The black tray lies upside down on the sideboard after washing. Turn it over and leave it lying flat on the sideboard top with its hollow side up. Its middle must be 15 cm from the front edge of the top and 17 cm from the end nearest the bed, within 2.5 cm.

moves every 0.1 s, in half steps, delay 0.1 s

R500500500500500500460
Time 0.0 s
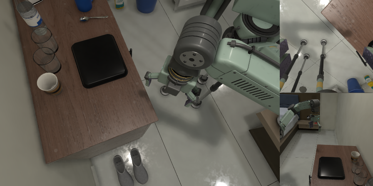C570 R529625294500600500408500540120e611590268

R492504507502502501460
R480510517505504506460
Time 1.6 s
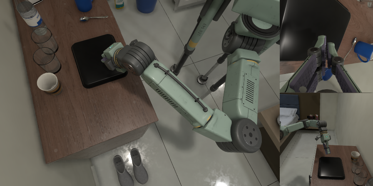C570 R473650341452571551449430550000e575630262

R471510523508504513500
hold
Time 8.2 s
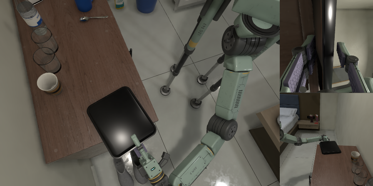C570 R504672263447474581514403478036e601686277

R500500500
hold
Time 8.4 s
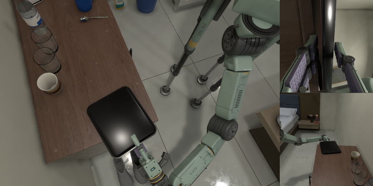C570 R504672263447474581514403478021e601686277

hold
hold
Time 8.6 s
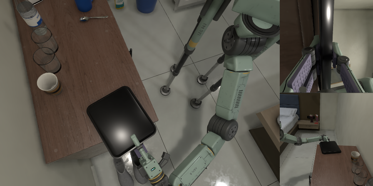C570 R504671263447474581514403479015e601686277

R500488500
R500470500
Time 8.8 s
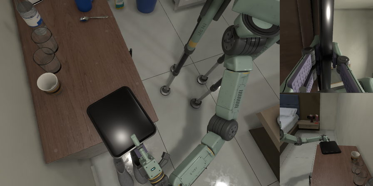C570 R504671263447474581514403478014e601686277

R500442500
R500422500e499492494
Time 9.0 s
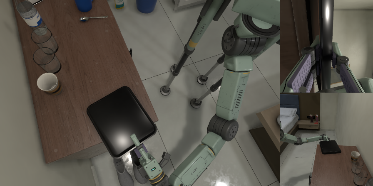C570 R504666264447475581513403479014e601685276

R501428498
R500450500
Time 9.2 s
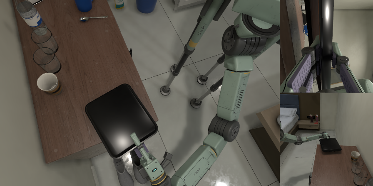C570 R504659263447476581513403479014e601684276

R500474500
hold
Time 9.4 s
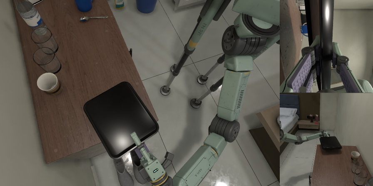C570 R504655263447475581513403479014e601684275

hold
hold
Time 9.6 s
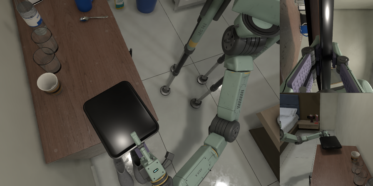C570 R504655263447475581514403479014e601684275

R502494501497500510500
R502486504490498520500
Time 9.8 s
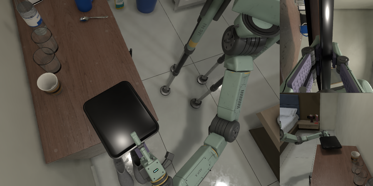C570 R504654263448474581516403480014e601684275

R504472508480498535500
R505462511471496546500
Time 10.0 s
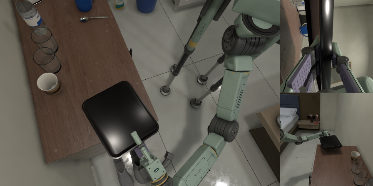C570 R504652264450475583526404486014e600684275

R505458514465496554500
R505460514464496556500e480484490
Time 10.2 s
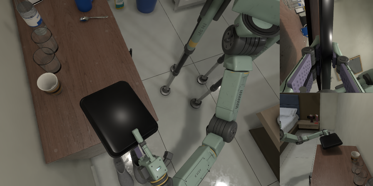C570 R505648265453476585543410499014e597683275

R508462513462498559500
R506466512462496559500
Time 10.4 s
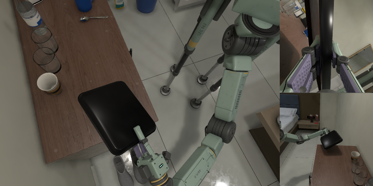C570 R506644267457479588561421511014e595680273

R506472512463496557500
R507476510461496556500
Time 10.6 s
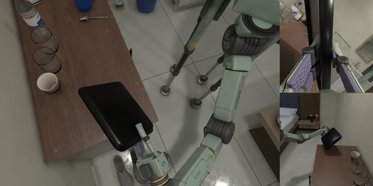C570 R506641268459483590575438522014e593679273

R508482509461496556500e490484490
R508486509460496555500
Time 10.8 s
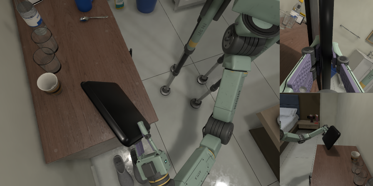C570 R507639269461488591585457531014e592678272

R507494508459496556500
R507498508459498556500
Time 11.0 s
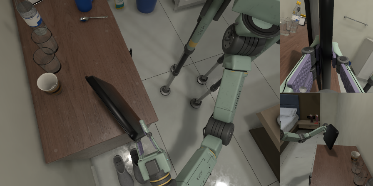C570 R508638270461495592591480537014e591677272

R508506506459498556500
R509512504458496554500
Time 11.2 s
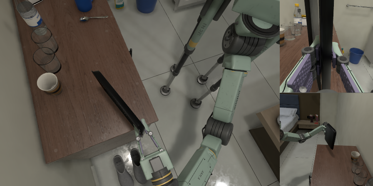C570 R509639270461502592592504539014e590677272

R509518502458496554500e509508504
R509522502458498554500e515510503
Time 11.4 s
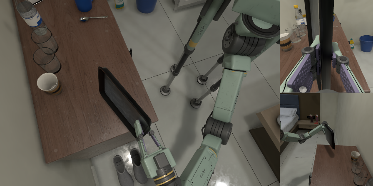C570 R509640271459508591589527538014e591678272

R510530500458498554500e529510501
R512536501456496552500e532518506
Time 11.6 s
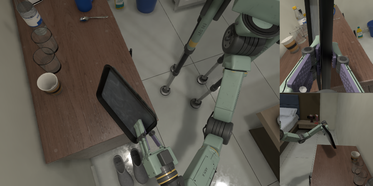C570 R510643271456514589581549532014e593679272

R513538499456496552500e537520510
R511542498455496554500e538524513
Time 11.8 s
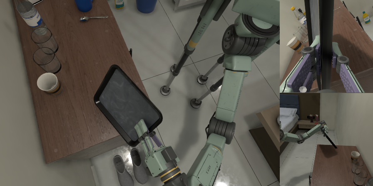C570 R512647271451520585570567524014e597681273

R512548497455498551500e533532522
R512548497455498551500e525542531
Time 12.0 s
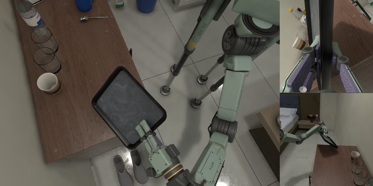C570 R513652271447524581556582513014e601684275

R512552497455498551500
R514554495456498550500
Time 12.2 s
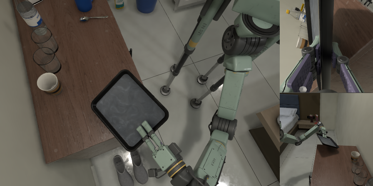C570 R514658270441527576540592498014e603689279

R510556497466498540500
R508556499474498528500
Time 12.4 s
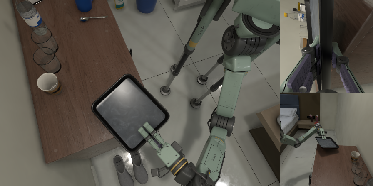C570 R515663270436528572526595486014e604694284

R503548500485500517500
R501532498495500506500
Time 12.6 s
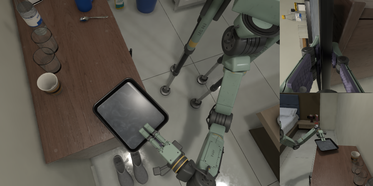C570 R516669270434529570520596480014e605697288

R500516500
hold
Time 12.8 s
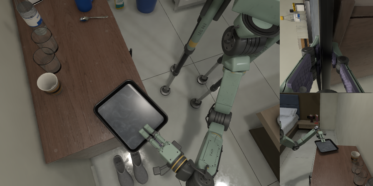C570 R516671270434528570519596480014e605698289

hold
hold
R500506500
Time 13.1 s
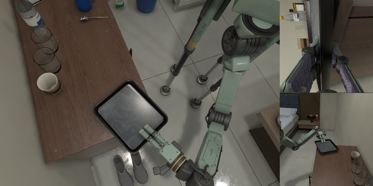C570 R516671270434528570520596479014e605698289

R498512499
R498518499
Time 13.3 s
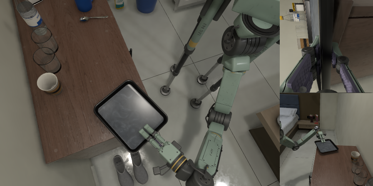C570 R516672270434529570520596479014e605699289

R498516499500500500519
R498510499
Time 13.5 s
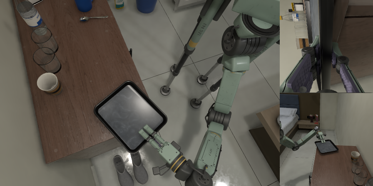C570 R515674270434529570520596479014e605699290

hold
R500502500
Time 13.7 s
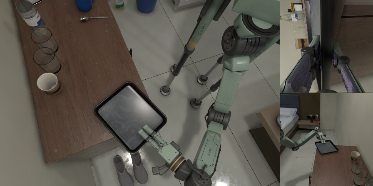C570 R515674269434529570520596479024e605699290

hold
hold
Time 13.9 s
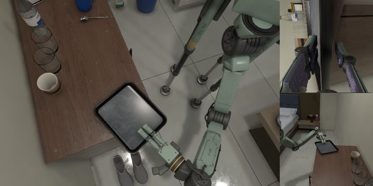C570 R515674269434528570520596479034e605699290

R502498497
R513494485
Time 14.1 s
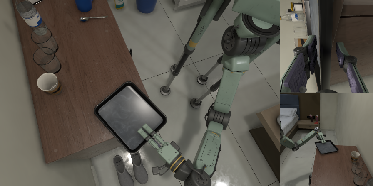C570 R515674269434528570520596479034e605699290

R527488470e515484483
R540476460e521476475
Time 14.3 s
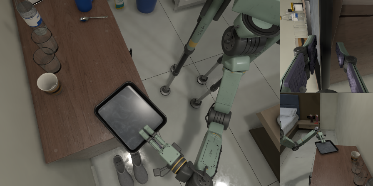C570 R518673266434528570520596479034e606698288

R545464456
R533458469
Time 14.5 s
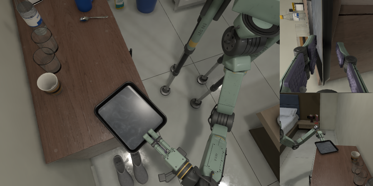C570 R523670262434528570520596479034e608695285

R517458487
R498474506
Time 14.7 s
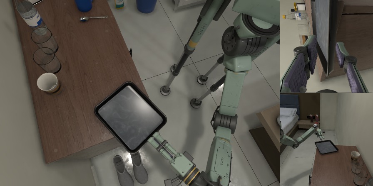C570 R525665260434529569520596479034e609693283

R485490517
R470500530
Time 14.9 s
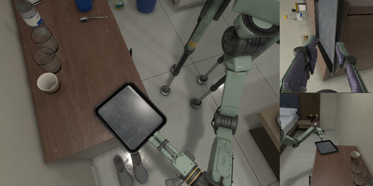C570 R524664262434529570520596479034e608693283

R461500543
R453502550
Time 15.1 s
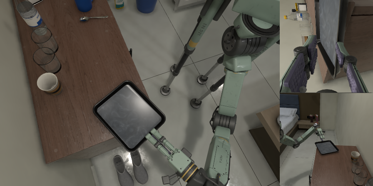C570 R520664266434529570520596479034e606694285

R451502553e485514514
R450502555
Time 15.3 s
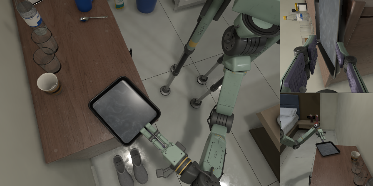C570 R515664271434529570520596479034e604696286

R451500553
R452500552
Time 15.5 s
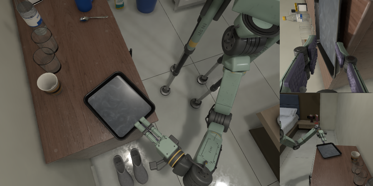C570 R510664277434529570520596479034e603697287

R454500548
R467500535
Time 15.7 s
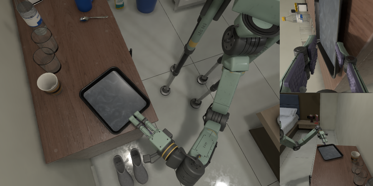C570 R505664282434529570520596479034e600698289

R478500523
R489500512
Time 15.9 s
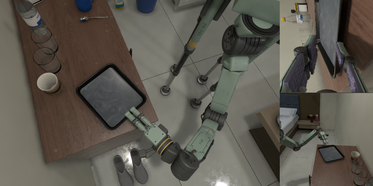C570 R502664284434529570520596479034e599699289

hold
hold
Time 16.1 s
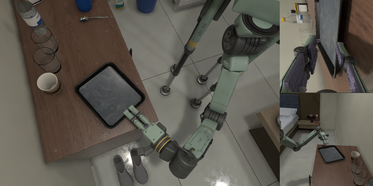C570 R502664285434528570520596479034e599699289

hold
R509494492
R516482482500500500540
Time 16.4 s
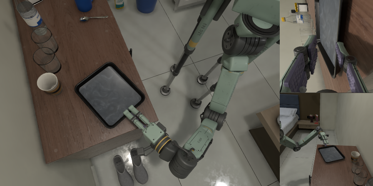C570 R502664285434528570520596479034e599699289

R526458472499500502540
R531438468500500500540e512462459
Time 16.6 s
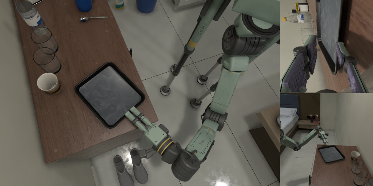C570 R505660282434528570519596479041e600697287

R531422468500500500540
R525418473
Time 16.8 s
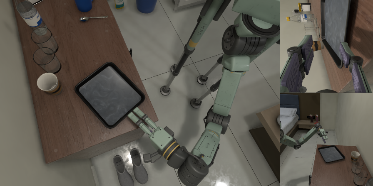C570 R508652278434529569519596479057e601692282

R515432483
R507454490
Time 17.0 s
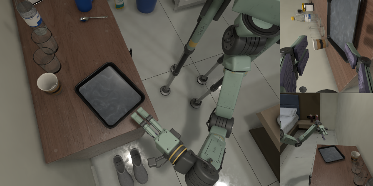C570 R510646277434529569519596479070e601689280

R504476495
hold
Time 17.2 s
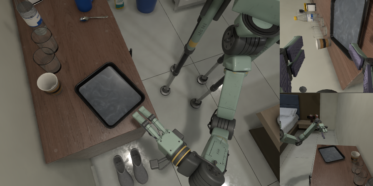C570 R510642276434529569519596479081e601686277

hold
hold
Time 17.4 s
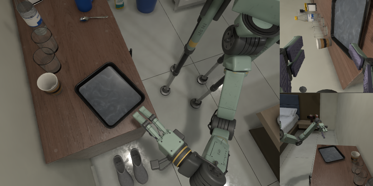C570 R510642276434529570519596479081e601686277

hold
hold
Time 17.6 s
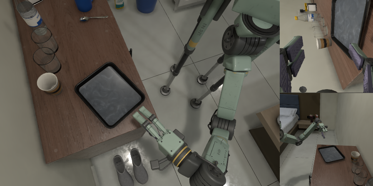C570 R510642276434528570519596479081e601686277

hold
hold
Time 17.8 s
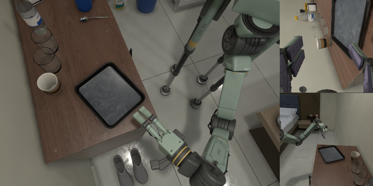C570 R510642276434528570519596479081e601686277

hold
hold
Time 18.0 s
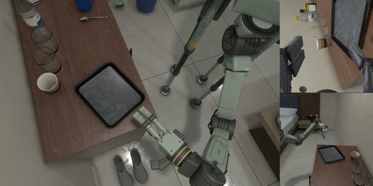C570 R510642276434528570519596479081e601686277

done
